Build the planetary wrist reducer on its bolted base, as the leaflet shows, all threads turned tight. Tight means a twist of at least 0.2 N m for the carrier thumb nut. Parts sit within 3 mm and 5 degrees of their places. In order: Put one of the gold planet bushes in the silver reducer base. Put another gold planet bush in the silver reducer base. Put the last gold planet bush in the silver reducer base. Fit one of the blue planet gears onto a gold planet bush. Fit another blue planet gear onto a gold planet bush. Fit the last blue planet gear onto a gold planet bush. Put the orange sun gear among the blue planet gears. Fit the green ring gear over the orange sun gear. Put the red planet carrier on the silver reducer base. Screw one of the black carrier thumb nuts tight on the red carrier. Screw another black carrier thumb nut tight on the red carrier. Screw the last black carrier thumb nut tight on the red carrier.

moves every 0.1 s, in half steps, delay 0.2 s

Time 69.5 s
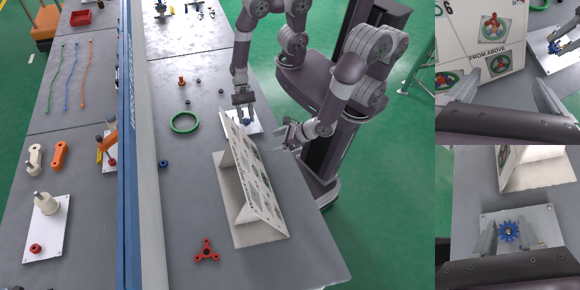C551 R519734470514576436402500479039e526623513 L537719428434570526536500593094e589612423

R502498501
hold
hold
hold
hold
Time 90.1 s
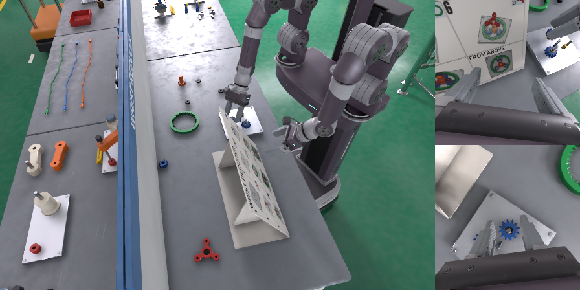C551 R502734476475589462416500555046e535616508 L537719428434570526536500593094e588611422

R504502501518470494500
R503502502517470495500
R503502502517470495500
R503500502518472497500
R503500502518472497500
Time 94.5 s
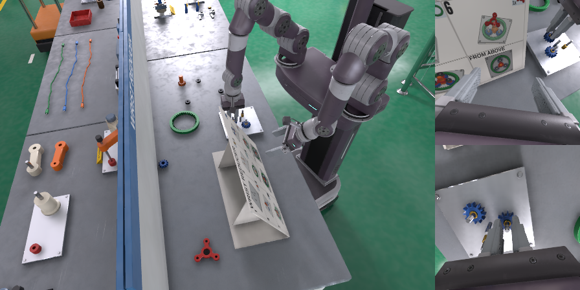C551 R503735479501600499401501486019e519611491 L537719428434571526536500593094e588611422

R484464495474522497500
R478474493473522499500
R476482491473524502500
R472484490475526503500
R469486491475528503500
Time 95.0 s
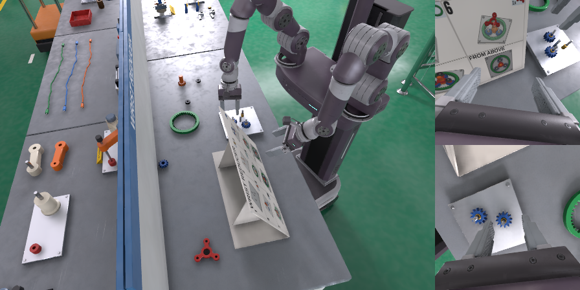C551 R499725477500598478400501501052e522604501 L537719428434570526536500593094e588611422

R466488488476528504500
R460490489478528505500
R456494488479530507500
R450496483481532508500
R442498474484532508500
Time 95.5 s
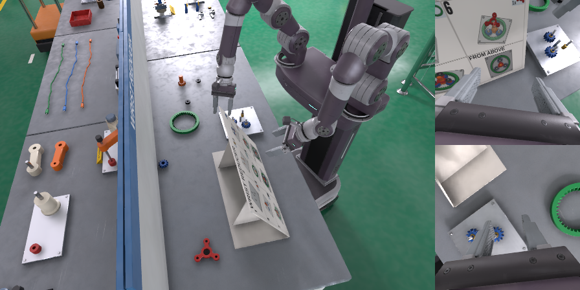C551 R490722474489590459404501527052e519604507 L537719428434570526536500593094e588611422

R435504463485532509500
R427506454485534509500
R420508446489534507500
R417508441493534505500
R417508434499534502500
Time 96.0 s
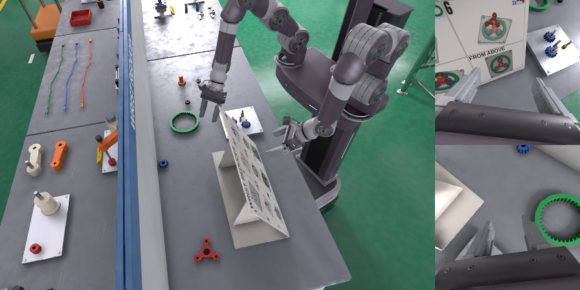C551 R473723466469582452416500554052e514610503 L537719428434571526536500593094e588611422

R421510429501532498500
R422510425501530498500
R425512424503528500500
R426512426500528503500
R429514428496528505500
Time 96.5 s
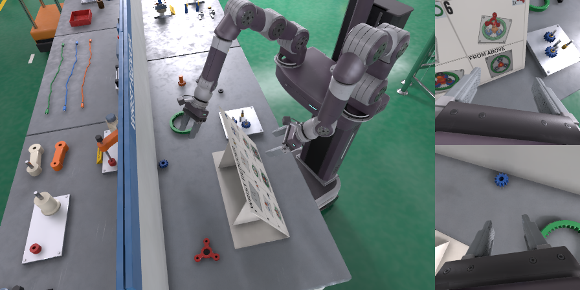C551 R451727448456582462435501576052e510622491 L537719428434571526536500593094e588611422

R435514438494528511500e497552478 Le498500499
R443512449495526516500
R452504457493520518500
R468510467494514513500
R481500479495508509500
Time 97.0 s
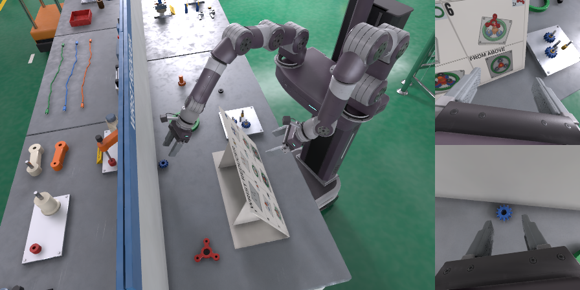C551 R434731431445579472455500589052e507639479 L537719428434570526536500593094e588611422

hold
hold
hold
R494516498500504500500
R487534494500508500500
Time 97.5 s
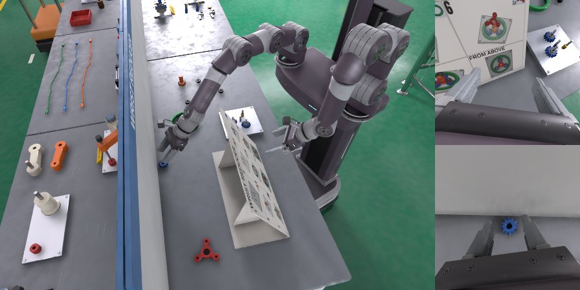C551 R429733427439575474461500592052e508647476 L537719428434570526536500593094e588611422

R485538493500510500500
R488530496499508502500
R494522498
R500514500
R502506501
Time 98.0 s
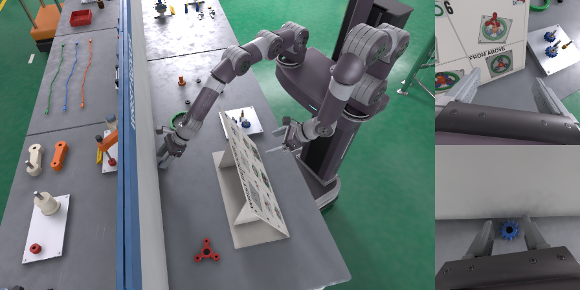C551 R426740426437575478467500594052e506656474 L537719428434571526536500593094e588611422

R502504501
hold
hold
R503498502500500500460
R503498502500500500460
